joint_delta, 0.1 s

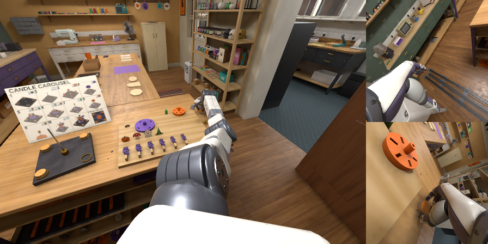R joints -30 56 76 44 45 -48 -36, 80 -958 20, -22 -28 -93, 65 -76 7, 27, tips 15 18 125, 15 76 125, 6 43 74, -10 40 66, -21 39 60. L joints 58 55 -31 112 58 -96 35, 555 313 248, 0 0 -100, -100 0 0, 96, tips 15 12 123, 21 -106 124, 4 -106 125, -13 -107 122, -28 -104 102. Torso joints 712. Base. Head -81 37. Camera 64 -86 577, 13 -78 -61, -99 -16 0

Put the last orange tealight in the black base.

R500500500500500500500494t500505500i500495500m500500500r500500500l500500500 E501500
